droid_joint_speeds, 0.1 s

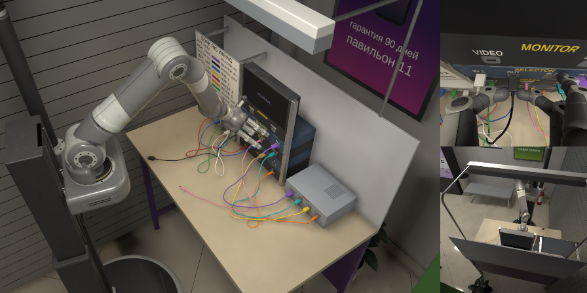R joints 5 44 27 113 48 -28 48, 714 185 221, 66 14 -73, 21 -98 1, 12, tips 0 -20 158, 30 95 176, 0 15 160, -30 108 170. Torso joints 953. Camera 146 -994 1338, 25 68 -69, 94 -35 0

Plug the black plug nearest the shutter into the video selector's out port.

[0.28, 0.18, 0.31, 0.22, -0.49, -0.76, 0.61, 1.00, 0.000, 0.000, 0.000, 0.000, 0.000, 0.000, 0.000, -0.010, -0.010, 0.000, 0.000, 0.000, 0.001]
